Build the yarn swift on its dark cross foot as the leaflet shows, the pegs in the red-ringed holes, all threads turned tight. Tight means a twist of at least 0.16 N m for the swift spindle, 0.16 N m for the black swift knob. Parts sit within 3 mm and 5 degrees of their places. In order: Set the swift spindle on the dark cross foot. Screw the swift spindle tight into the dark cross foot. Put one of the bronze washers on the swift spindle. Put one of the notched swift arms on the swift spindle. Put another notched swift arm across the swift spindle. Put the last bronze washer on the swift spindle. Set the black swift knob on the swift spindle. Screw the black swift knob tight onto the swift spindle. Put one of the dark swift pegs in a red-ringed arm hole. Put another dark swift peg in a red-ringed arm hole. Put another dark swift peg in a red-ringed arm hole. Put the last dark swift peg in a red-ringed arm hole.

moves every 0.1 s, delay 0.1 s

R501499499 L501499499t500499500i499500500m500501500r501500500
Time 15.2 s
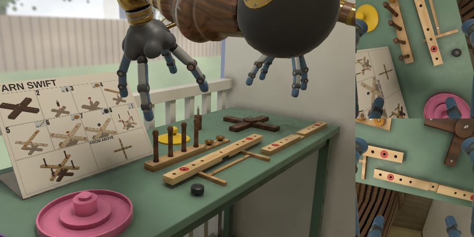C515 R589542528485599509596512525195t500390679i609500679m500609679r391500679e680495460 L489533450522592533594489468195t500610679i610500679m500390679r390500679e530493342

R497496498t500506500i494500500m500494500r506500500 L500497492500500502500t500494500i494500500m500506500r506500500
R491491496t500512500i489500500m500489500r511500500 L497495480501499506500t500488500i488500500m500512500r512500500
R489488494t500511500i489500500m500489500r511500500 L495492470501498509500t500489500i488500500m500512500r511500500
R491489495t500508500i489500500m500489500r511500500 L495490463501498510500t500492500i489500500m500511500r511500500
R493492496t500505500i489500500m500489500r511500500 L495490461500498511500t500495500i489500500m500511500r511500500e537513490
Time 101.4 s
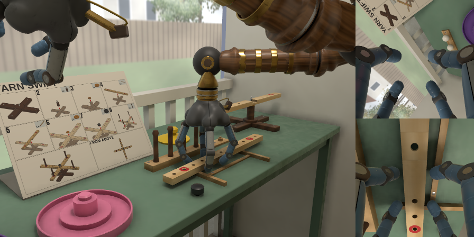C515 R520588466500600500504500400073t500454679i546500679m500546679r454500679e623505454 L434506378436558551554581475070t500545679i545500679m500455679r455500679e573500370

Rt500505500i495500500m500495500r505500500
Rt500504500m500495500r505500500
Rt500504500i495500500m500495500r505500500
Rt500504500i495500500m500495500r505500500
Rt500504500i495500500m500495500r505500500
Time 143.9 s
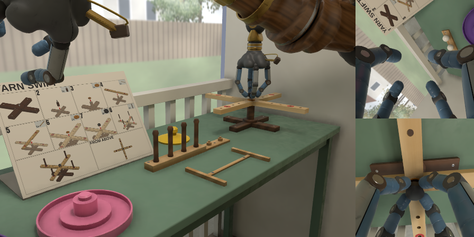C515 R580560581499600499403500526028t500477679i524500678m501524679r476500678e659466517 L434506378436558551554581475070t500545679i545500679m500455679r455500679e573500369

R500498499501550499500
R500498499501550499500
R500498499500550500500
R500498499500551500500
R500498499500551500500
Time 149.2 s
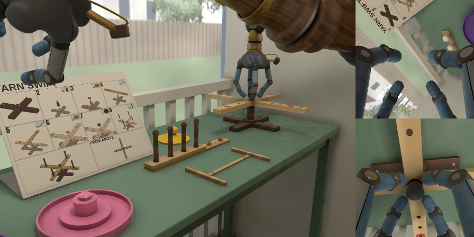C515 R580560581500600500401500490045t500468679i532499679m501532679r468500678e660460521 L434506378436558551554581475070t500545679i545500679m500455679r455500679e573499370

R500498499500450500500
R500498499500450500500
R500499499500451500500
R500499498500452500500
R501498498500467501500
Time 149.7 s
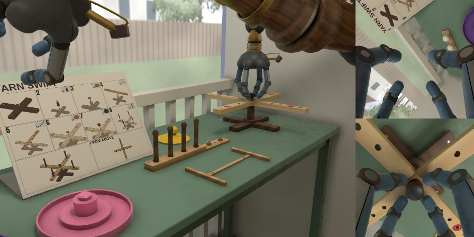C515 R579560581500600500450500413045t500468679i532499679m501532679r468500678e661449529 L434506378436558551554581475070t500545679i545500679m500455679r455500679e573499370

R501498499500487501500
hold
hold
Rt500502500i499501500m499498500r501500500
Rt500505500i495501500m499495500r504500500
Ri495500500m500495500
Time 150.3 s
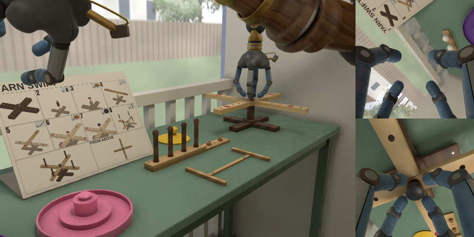C515 R580560581499600500461500408043t500469679i532500679m500531679r468500678e661448530 L434506378436558551554581475070t500545679i545500679m500455679r455500679e573499370

Rt500505500i495500500m500494500r504500500
Rt500505500i495500500m500494500r504500500
Rt500505500i495500500m500494500r504500500
Rt500501500i495500500m500499499r504500500
Ri499500500r502500500
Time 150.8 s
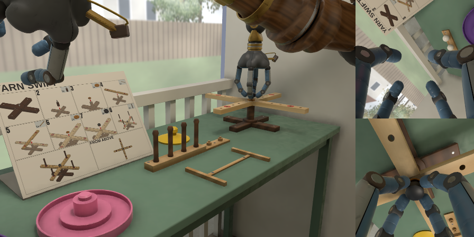C515 R580560581499600500461500408031t500475680i525500680m500525680r474500679e661448530 L434506378436558551554581475070t500545679i545500679m500455679r455500679e573499370

Rt500505497i493500496m500491496r506500497
Rt500510495i487500493m500484493r512500494
R500499498500502500500t500514493i482500490m500479490r517500491
R500498499500517500500
R500498499500537500500
R500498498500548500500
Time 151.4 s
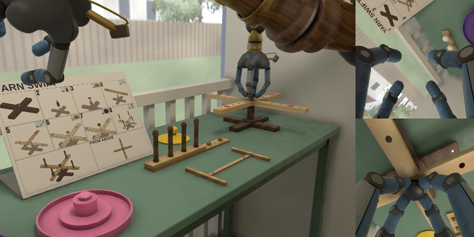C515 R580560581499600500444500417028t500476679i523500678m500524679r476500678e661451528 L434506378436558551554581475070t500545679i545500679m500455679r455500679e573499370

R500498498500550500500
R500498499500550500500
R500498499500551500500
R500498499500551500500
R500498499500550499500e492523484
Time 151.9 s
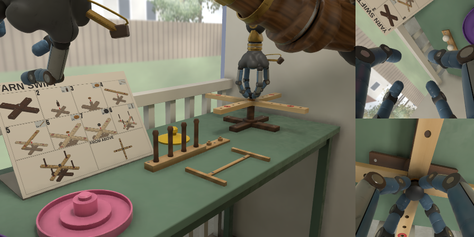C515 R580560581499600500400499498028t500476679i524500679m500524679r476500678e660462520 L434506378436558551554581475070t500545679i545500679m500455679r455500679e573499370

R500498499500550499500
R500498499500550500500
R500498499500550500500
R500498499500550500500
R500498499500550500500
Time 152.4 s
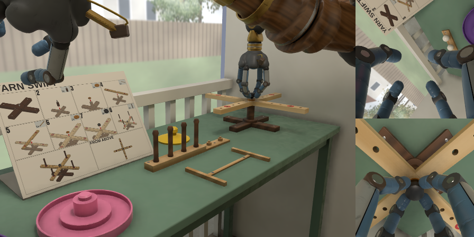C515 R579560581499600499441500581028t500476679i524500679m500524679r476500678e655474510 L434506378436558551554581475070t500545679i545500679m500455679r455500679e573500370

R500498498500550499500
R500498498501550499500
R500498499501550500500
R500498499500550500500
R500498498500550500500e481515485
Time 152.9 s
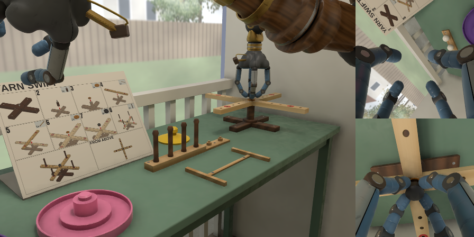C515 R579560581499600500532501595028t500476679i524500678m500524679r476499678e647484502 L434506378436558551554581475070t500545679i545500679m500455679r455500679e573500370

R500498498500550499500
R500498498501550499500
R500498498501550499500
R500498498500550500500
R500498498500550500500e483509490
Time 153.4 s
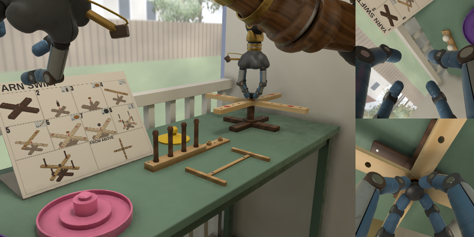C515 R579560581500600499596501528028t500476679i524500678m500524679r476500678e638490495 L434506378436558551554581475070t500545679i545500679m500455679r455500679e573499370

R500498498501550499500
R500498498501550499500
R500498498500549500500
R500498498500533500500
hold
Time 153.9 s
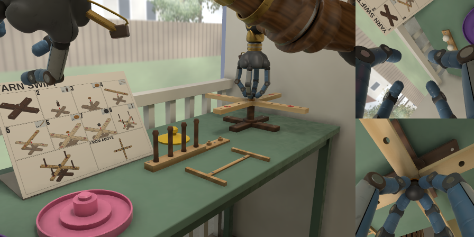C515 R579560581499600500580500440028t500476679i524500678m500524679r476499678e632493491 L434506378436558551554581475070t500545679i545500679m500455679r455500679e573500370

hold
hold
R500497498500500500500t500508496i489501495m499489495r510500495
Rt500501499i498500499m500498499r502500499e497500500
Rt500499500i501500500m500501500r499500500
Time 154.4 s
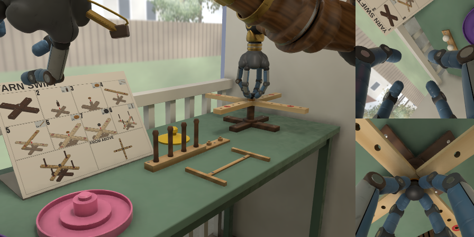C515 R580560581499600500577500436029t500475679i524499679m500524679r475499678e631494490 L434506378436558551554581475070t500545679i545500679m500455679r455500679e573500370

Rt500499500i501500500m500501500r499500500
Rt500499500i501500500m500502500r498500500
R500499499t500498499i502500499m500502499r498500499
Rt500494499i506500499m500507499r494500500
Ri506501500
Rr496501501
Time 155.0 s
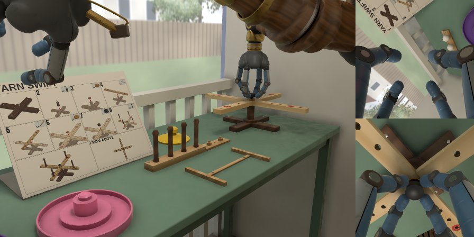C515 R579560581499600500577500436040t500470678i529499678m500529678r470499678e631494490 L434506378436558551554581475070t500545679i545500679m500455679r455500679e573499370

hold
R500498499501492500500
R500498499501472500500
R501499499500456500500
R501499499500451500500e512493510
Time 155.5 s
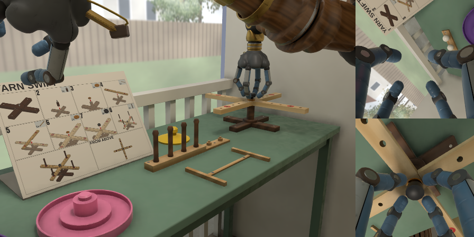C515 R579560581500600500592500460045t500468678i532500679m500533679r468500679e634492492 L434506378436558551554581475070t500545679i545500679m500455679r455500679e573499370

R500499498500450500500
R500498498500450500500
R501498498500450500500e514491512
R500498498500450501500
R500499499499450501500
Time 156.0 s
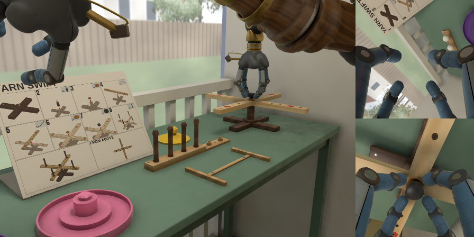C515 R579560581500600500585500552046t500468678i532500679m500533679r468500679e642488497 L434506378436558551554581475070t500545679i545500679m500455679r455500679e573500370

R501499499500450500500
R500498499500450500500e514486515
R500498499499450501500
R500498499499450501500
R501498499500450500500
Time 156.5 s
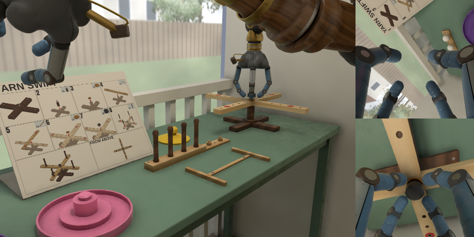C515 R579560581500600500505500600046t500467678i532500679m500533679r468500679e651480506 L434506378436558551554581475070t500545679i545500679m500455679r455500679e573500370

R501498498500450500500
R500498499500450501500
R500499499500451501500
R500499499500451500500
R500498499500450500500
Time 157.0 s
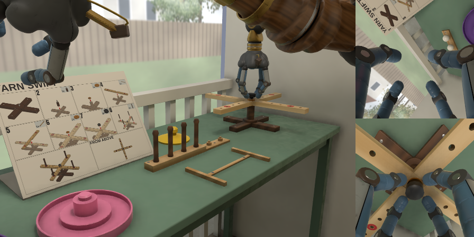C515 R579560581500600500422500562046t500467678i532500679m500533679r468500679e658468515 L434506378436558551554581475070t500545679i545500679m500455679r455500679e573500370

R501498499500450500500e505481516
R501498498500450500500
R500498498499450500500
R500498499499450500500
R500498499500450501500
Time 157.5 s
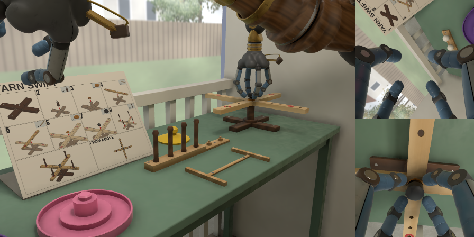C515 R580560581500600500404500471046t500467678i532500679m500533679r468500679e660457524 L434506378436558551554581475070t500545679i545500679m500455679r455500679e573500370

R500498499500450501500
R500498499500450500500
R500499498500458500500
R501499498500478500500
hold
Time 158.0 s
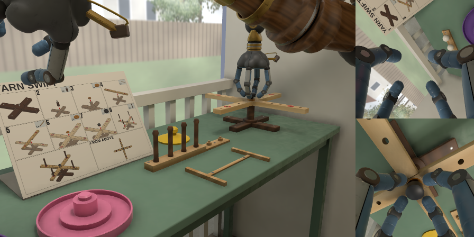C515 R579560581500600500459500409046t500467678i532500679m500533679r468500679e661448530 L434506378436558551554581475070t500545679i545500679m500455679r455500679e573500370

hold
R500499499500500501500i498500500m500499500r501500500
Rt500504500i495500500m500496500r505500500
Ri495500500
Rt500504501i494500500m500495500r505500500
